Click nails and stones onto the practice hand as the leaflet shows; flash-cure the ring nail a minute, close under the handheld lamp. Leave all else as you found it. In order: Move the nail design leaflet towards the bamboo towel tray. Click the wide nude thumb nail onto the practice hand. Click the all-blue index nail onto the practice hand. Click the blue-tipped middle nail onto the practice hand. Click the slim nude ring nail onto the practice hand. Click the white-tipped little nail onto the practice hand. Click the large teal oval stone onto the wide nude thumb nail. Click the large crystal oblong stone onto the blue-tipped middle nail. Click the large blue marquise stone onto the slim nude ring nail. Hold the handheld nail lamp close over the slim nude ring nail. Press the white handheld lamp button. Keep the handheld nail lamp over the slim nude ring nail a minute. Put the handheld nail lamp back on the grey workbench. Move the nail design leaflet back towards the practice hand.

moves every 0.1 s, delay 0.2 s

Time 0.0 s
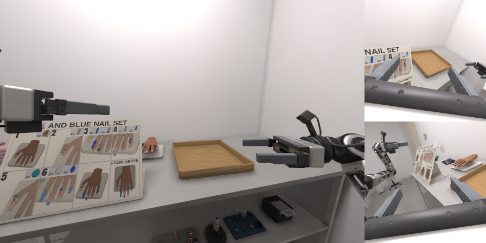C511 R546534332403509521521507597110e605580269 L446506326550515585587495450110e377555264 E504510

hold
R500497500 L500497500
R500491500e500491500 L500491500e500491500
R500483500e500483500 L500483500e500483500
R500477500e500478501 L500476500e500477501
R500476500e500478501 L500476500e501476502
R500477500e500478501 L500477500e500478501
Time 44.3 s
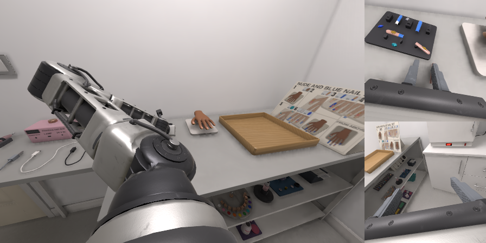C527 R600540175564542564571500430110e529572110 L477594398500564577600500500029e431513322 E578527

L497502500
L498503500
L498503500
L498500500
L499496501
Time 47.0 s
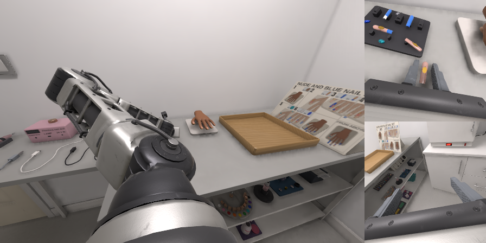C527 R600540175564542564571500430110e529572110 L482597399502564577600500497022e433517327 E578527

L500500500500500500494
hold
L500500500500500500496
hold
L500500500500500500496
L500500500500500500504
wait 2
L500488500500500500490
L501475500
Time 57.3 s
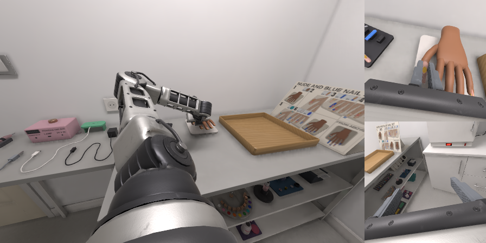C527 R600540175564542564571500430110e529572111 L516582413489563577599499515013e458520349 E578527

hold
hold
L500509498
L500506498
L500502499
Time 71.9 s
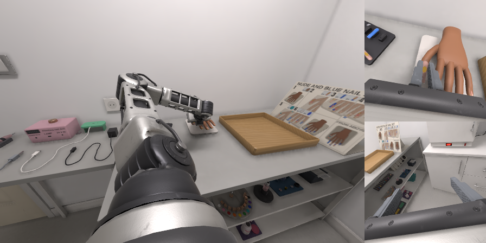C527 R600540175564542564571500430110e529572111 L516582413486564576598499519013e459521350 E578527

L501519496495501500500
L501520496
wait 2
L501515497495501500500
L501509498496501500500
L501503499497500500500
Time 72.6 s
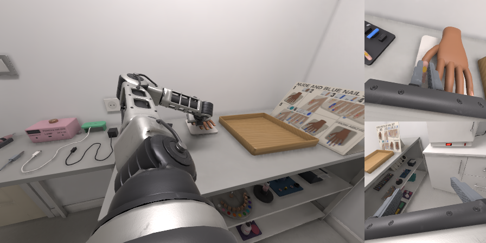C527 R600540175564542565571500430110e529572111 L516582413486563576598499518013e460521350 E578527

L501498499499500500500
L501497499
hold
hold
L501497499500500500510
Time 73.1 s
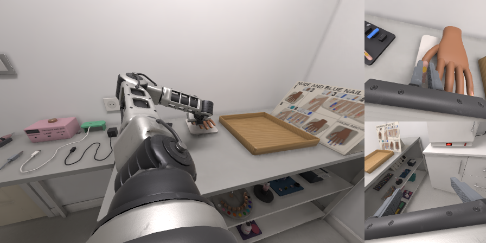C527 R600540175564542564571500430110e529571110 L516581412486565575598500518013e459521349 E578527

hold
hold
L499500500
L499499500
L500494498
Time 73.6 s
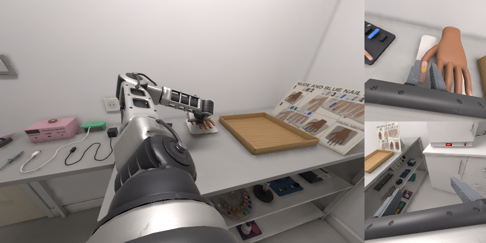C527 R600540175564542564571500430110e529572110 L516581412486565575598500518023e459521349 E578527

L498488498500501500497
L481487505501503500500
L462489514501506500500
L452496518501507500500e469482474
L452504518501507500500e471489475
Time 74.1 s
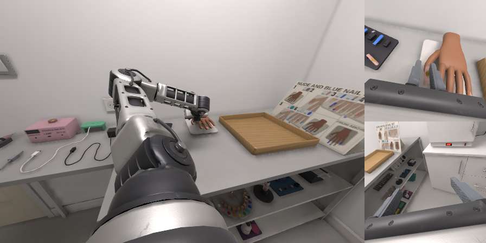C527 R600540175564542564571500430110e529572110 L508575414489564576599500514020e452515344 E578527

L453511518501507500500e478493479
L452513518502507500500e482495482
L453514517502507500500
L454515516501507500500
L460518514501507500500
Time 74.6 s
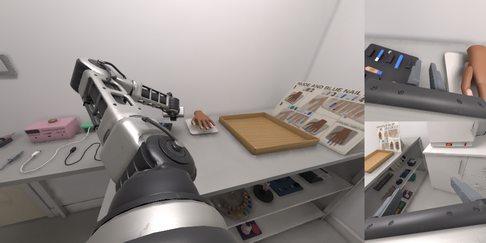C527 R600540175564542564571500430110e529572110 L482581424500562579600500500020e441512333 E578527

L468519512501506500500
L482513507500504500500
hold
hold
hold
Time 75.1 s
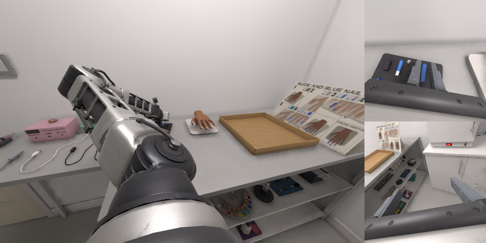C527 R600540175564542564571500430110e529572110 L468588429507561579600500491020e437515331 E578527

L501506501500498500500
L502511502
L502512501
L501508500
L500504500
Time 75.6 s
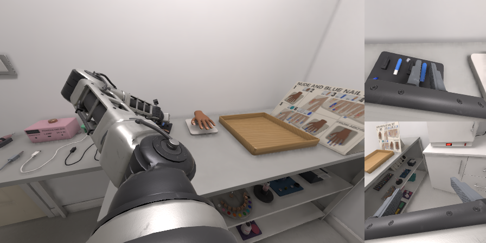C527 R600540175564542564571500430110e529572110 L468591430506561579600500493020e437519332 E578527

hold
hold
L500500500
L500500500500499500494
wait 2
L500500500500501500496
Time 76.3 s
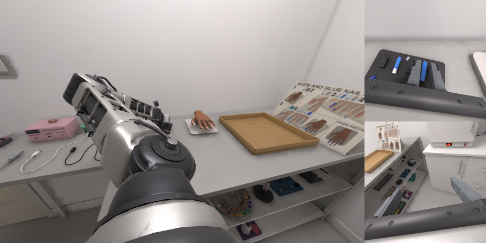C527 R600540175564542564571500430110e529572110 L468592430505561579600500494014e437520333 E578527

hold
L499500500500500500497
hold
L500500500
hold
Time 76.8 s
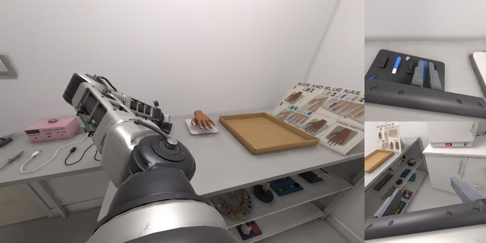C527 R600540175564542564571500430110e529572110 L468592430505561579600500493009e437520333 E578527

hold
L502489499500500500495
L506478496500499500500
L519478487500497500500
L533484479500496500500e502492498
L540487475500496500500e504495502
L541488473500496500500
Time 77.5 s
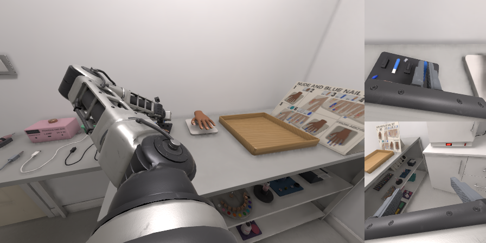C527 R600540175564542564571500430110e529572110 L474585426503561579600500496009e437515331 E578527

L541488473500495500500
L540489474500495500500
L540489474500496500500
L540490475500496500500
L539494476500495500500
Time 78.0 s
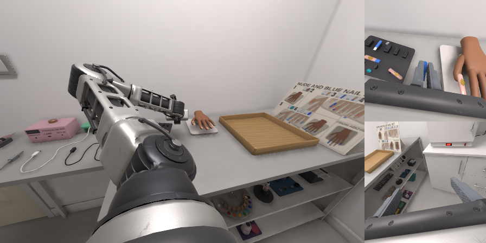C527 R600540175564542564571500430110e529572110 L496578411496561579600500505009e442515336 E578527

L537499476500495500500
L535503477500496500500
L534506478500496500500
L535507478500496500500
L532506479500496500500
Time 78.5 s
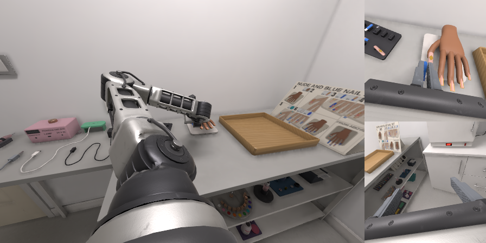C527 R600540175564542564571500430110e529572110 L517577398490561579599500513009e456523348 E578527

L519503487
L506501496
hold
L500500500
L500500501
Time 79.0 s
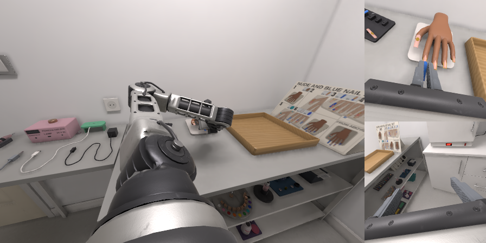C527 R600540175564542564571500430110e529572110 L527579391487561578599500517009e465529353 E578527

L499501508
L497503515
L497504516
L497504513
L499504508
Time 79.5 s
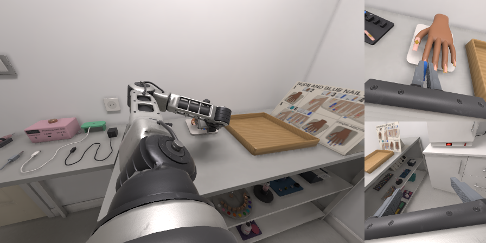C527 R600540175564542564571500430110e529572110 L527580396487561578599500517009e464528353 E578527

L500505503
L500507500499500500500
L501508499498500500500
L501511498
L501514497497501501500
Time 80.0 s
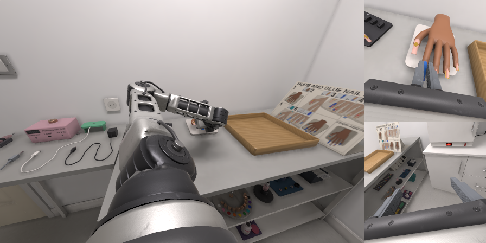C527 R600540175564542564571500430110e529572111 L526582398486561578598500518009e464528353 E578527

L501515497496501501500
L501514497
L501511498496501501500
L501506499497501501500
L501502499498501500500
L501498500499500500500
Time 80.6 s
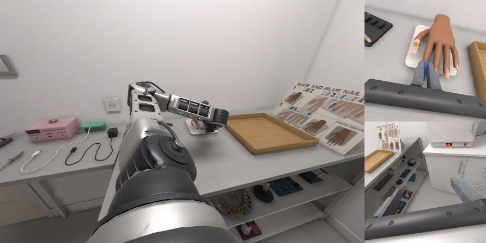C527 R600540175564542564571500430110e529572111 L526581398486560578598500517009e465528353 E578527

L501498500
hold
hold
hold
L501493499
L501485497
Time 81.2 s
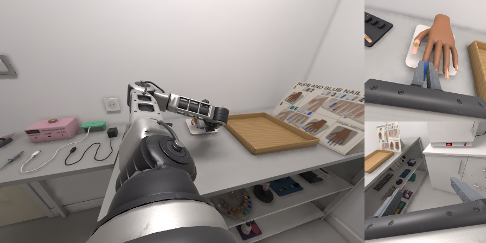C527 R600540175564542564571500430110e529572110 L526581398486561578598500517009e464528353 E578527

L500479493
L501479492
L500495498
L499514505
L499520507
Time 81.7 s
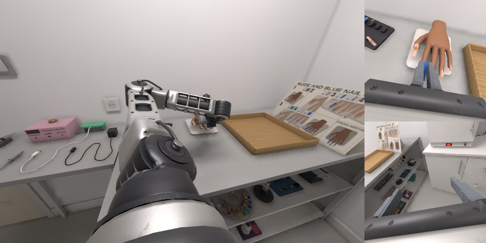C527 R600540175564542564571500430110e529572110 L527572395487561578599500517009e463527352 E578527

L499517505
L499512503
L500508501
L500506499
L501506499499501500500
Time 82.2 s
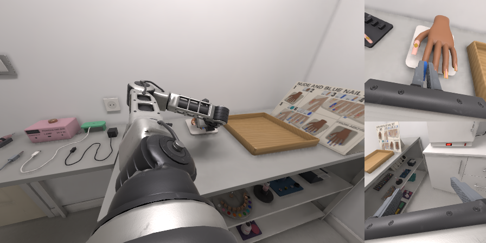C527 R600540175564542564571500430110e529572110 L526581398486561578598500517009e464528353 E578527

L501509499498501500500
L501511498497500500500
L501514498
L501516498495500501500
L501517498495501501500
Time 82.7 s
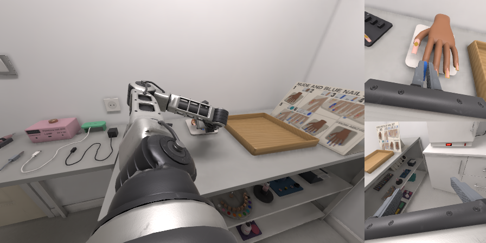C527 R600540175564542564571500430110e529572111 L526582398486560579598499518009e465528353 E578527

hold
hold
hold
L501519497494501501500
L501521497
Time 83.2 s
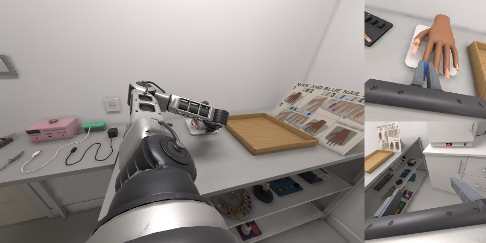C527 R600540175564542565571500430110e529572111 L526582399486560579598499518009e465528354 E578527

L501522497493501501500
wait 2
L501518497494501501500
L501514498495501501500
L501509499496501501500
L501505499497501500500
L501501500499501500500
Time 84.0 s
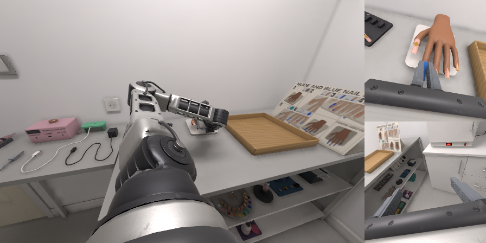C527 R600540175564542564571500430110e529572111 L526581398486561578598500518009e465528353 E578527

L500498500
L500497500
hold
L500497500501500500500
hold
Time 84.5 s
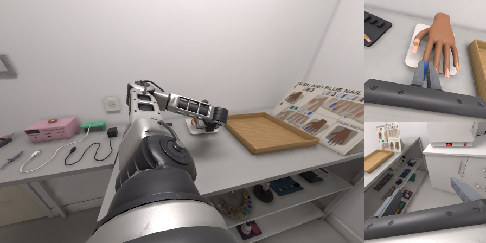C527 R600540175564542564571500430110e529572110 L526581398487562578599500517009e464527353 E578527

hold
L500497500501500500510
hold
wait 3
L501495498e499504500
L498489497500499500500
